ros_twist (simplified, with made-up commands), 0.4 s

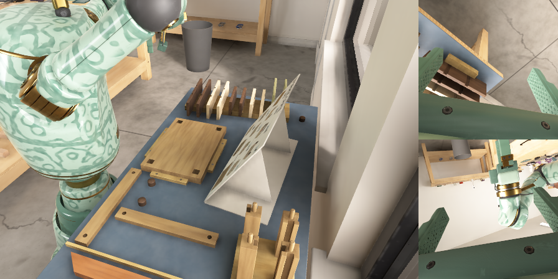R 344 142 405, -2 93 -35, -100 -3 -2, 110. L 295 347 259, 0 0 -100, 0 100 0, 110. Base. Camera 297 -881 682, 16 78 -60, 98 -19 0

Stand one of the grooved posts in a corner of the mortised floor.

right_twist: {linear: {x: -0.111, y: -0.136, z: -0.125}, angular: {x: -0.58, y: -0.71, z: 1.04}}
right_gripper: {position: 0.110}
left_twist: {linear: {x: 0.000, y: 0.000, z: 0.000}, angular: {x: 0.00, y: 0.00, z: 0.00}}
left_gripper: {position: 0.110}
cmd_vel: {linear: {x: 0.000, y: 0.000}, angular: {z: 0.000}}
